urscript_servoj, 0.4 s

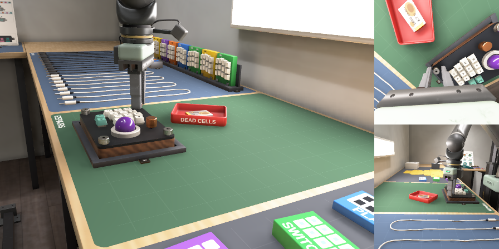R joints 84 44 38 99 -35 49 -89, 332 -450 47, 0 0 -100, -85 53 0, 24. Torso joints 482. Base. Camera -315 -247 235, 84 -42 -34, -43 -90 3
servoj([1.4702, 0.7725, 0.6627, 1.7316, -0.6102, 0.8509, -1.5472])
rq_move(199)
set_torso([0.482])
set_base([0.000, 0.000, 0.0000])

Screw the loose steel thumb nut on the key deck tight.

servoj([1.5966, 0.8594, 0.8637, 1.7306, -0.7951, 0.9379, -2.3595])
set_base([0.000, 0.000, 0.0001])
